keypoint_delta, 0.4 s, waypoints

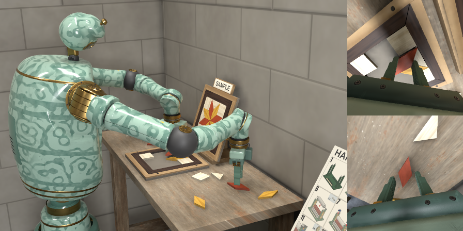R 205 675 1415, 0 100 0, 28 0 96, 48. L -22 669 1694, 1 100 -1, 93 -1 -37, 34. Base. Camera 1512, -1 30 96, 100 3 0

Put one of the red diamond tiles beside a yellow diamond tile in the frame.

R499514501501501499502501499 L497505497469501515531500490 B500500500
